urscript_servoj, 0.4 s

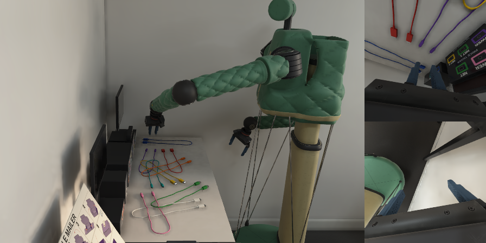R joints -48 9 -12 135 -17 -70 150, 247 -225 -5, 33 -15 -93, 68 -65 34, 110. L joints 77 29 -107 95 73 -44 6, 782 -23 139, 18 -38 -91, 91 42 0, 28. Torso joints 870. Base. Camera 413 2043 889, 9 -95 -31, -99 -11 4
servoj([-0.8426, 0.1629, -0.2045, 2.3642, -0.2960, -1.2275, 2.6255]) # right
rq_move(0) # right
servoj([1.3505, 0.5095, -1.8611, 1.6495, 1.2808, -0.7663, 0.1057]) # left
rq_move(191) # left
set_torso([0.870])
set_base([0.000, 0.000, 0.0000])

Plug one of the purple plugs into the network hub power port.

servoj([-0.8438, 0.1632, -0.2044, 2.3642, -0.2961, -1.2259, 2.6260]) # right
servoj([1.2583, 0.4062, -1.8102, 1.3697, 1.6301, -0.7743, -0.6437]) # left
